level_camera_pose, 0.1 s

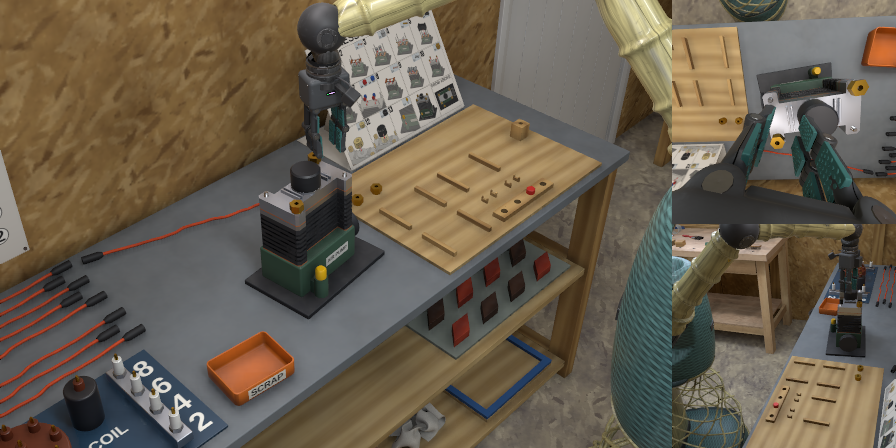R -29 904 1409, 1 100 1, -90 1 -43, 34. Camera 1197, -1 62 79, 100 1 0
R493726602501600501410501457034

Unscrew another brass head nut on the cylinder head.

R486726589500600501401500484034
